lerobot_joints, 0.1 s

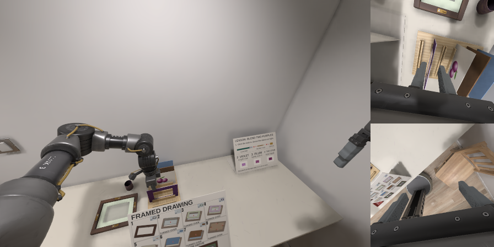R joints -25 141 38 108 -74 42 142, 451 -378 564, 0 0 -100, 0 -100 0, 110. L joints 82 40 -106 103 -70 -11 90, 477 289 172, 0 0 -100, 88 47 0, 26. Torso joints 904. Base. Head 14 32. Camera 136 23 822, 82 21 -53, 25 -97 0
{"right_j1.pos": -25.2, "right_j2.pos": 140.9, "right_j3.pos": 38.0, "right_j4.pos": 107.9, "right_j5.pos": -74.2, "right_j6.pos": 42.3, "right_j7.pos": 142.3, "right_grip.pos": 100, "left_j1.pos": 82.2, "left_j2.pos": 40.1, "left_j3.pos": -106.4, "left_j4.pos": 103.4, "left_j5.pos": -70.3, "left_j6.pos": -10.5, "left_j7.pos": 90.2, "left_grip.pos": 24, "t1.pos": 903.9, "forward.pos": 0.0, "left.pos": 0.0, "turn_left.pos": 0.0, "pan.pos": 14.3, "tilt.pos": 32.1}

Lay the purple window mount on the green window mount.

{"right_j1.pos": -25.2, "right_j2.pos": 140.9, "right_j3.pos": 38.0, "right_j4.pos": 108.0, "right_j5.pos": -74.2, "right_j6.pos": 42.3, "right_j7.pos": 142.3, "right_grip.pos": 100, "left_j1.pos": 80.2, "left_j2.pos": 39.8, "left_j3.pos": -106.8, "left_j4.pos": 101.6, "left_j5.pos": -68.6, "left_j6.pos": -11.8, "left_j7.pos": 88.6, "left_grip.pos": 24, "t1.pos": 903.8, "forward.pos": -0.1, "left.pos": 0.0, "turn_left.pos": 0.0, "pan.pos": 14.2, "tilt.pos": 32.1}
